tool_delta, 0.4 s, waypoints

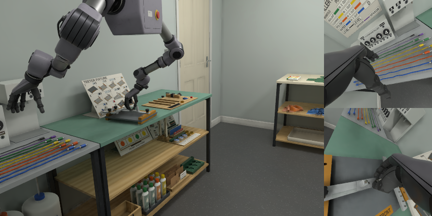R -230 466 1780, 0 100 0, -92 0 -39, 16, tips 15 31 125, 22 61 125, 5 62 125, -11 40 66, -27 38 59. L -549 263 1043, 0 100 0, 95 0 -33, 96, tips 15 12 123, 26 -105 124, 5 -106 125, -16 -106 122, -40 -102 103. Base. Camera 541, -1 26 97, 100 4 0

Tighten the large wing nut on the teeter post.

R499501500500499534496t500502499i500500500m500496499r500501499l500500500 L500500500 B500500500
